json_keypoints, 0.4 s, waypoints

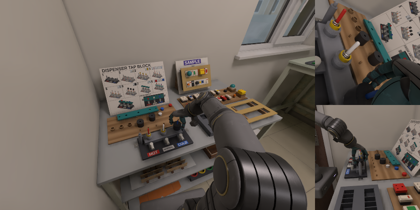R 419 -40 75, -1 0 -100, 74 67 -1, 45, tips 12 11 104, 18 68 106, 4 68 106. Camera 24 142 538, 77 -15 -62, -20 -98 0
{"arm": {"points": [420.0, -40.1, 195.3, 395.2, -62.0, 75.5, 443.4, -18.7, 75.1], "thumb": [12.2, 10.8, 104.4], "index": [18.0, 68.1, 105.5], "middle": [3.6, 68.3, 105.7]}}

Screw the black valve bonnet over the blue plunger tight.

{"arm": {"points": [419.7, -41.1, 195.2, 410.3, -71.6, 75.1, 429.0, -10.0, 75.3], "thumb": [12.2, 10.9, 104.4], "index": [18.0, 67.3, 104.8], "middle": [2.7, 68.7, 105.7]}}
